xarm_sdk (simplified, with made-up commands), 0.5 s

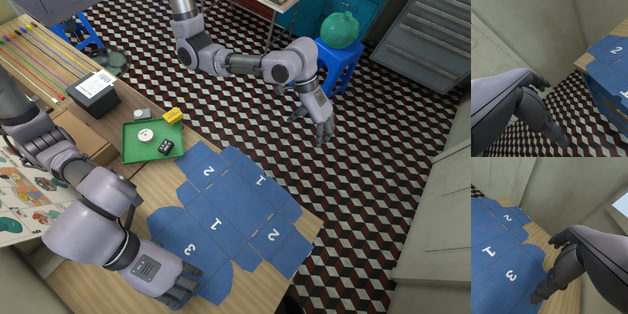R 508 -297 949, 4 3 -100, 99 12 5, 96, tips 15 -12 123, 26 105 124, 5 106 125, -16 106 122, -40 102 103. L 567 209 932, 3 -2 -100, -99 13 -4, 96, tips 15 12 123, 26 -105 124, 5 -106 125, -16 -106 122, -40 -102 103. Base. Camera 597 -247 1506, -22 39 -89, 80 60 6
right.set_servo_cartesian([507.9, -297.1, 949.4, 177.3, -1.2, 97.2])
right.set_gripper_position(850)
right.move_thumb(15.0, -12.0, 123.1)
right.move_index(25.9, 105.4, 124.4)
right.move_middle(5.0, 106.3, 125.3)
right.move_ring(-16.1, 106.2, 121.7)
right.move_little(-39.7, 102.0, 103.2)
left.set_servo_cartesian([566.6, 209.0, 932.2, -177.8, -1.1, -97.3])
left.set_gripper_position(850)
left.move_thumb(15.0, 12.0, 123.1)
left.move_index(25.9, -105.4, 124.4)
left.move_middle(5.0, -106.2, 125.3)
left.move_ring(-16.1, -106.3, 121.7)
left.move_little(-39.7, -102.0, 103.2)
base.move(0.0, 0.0, 0.0)

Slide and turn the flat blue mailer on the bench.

right.set_servo_cartesian([427.4, -258.8, 935.6, 169.7, -3.4, 116.1])
left.set_servo_cartesian([522.7, 190.2, 904.4, -171.7, -2.4, -115.7])
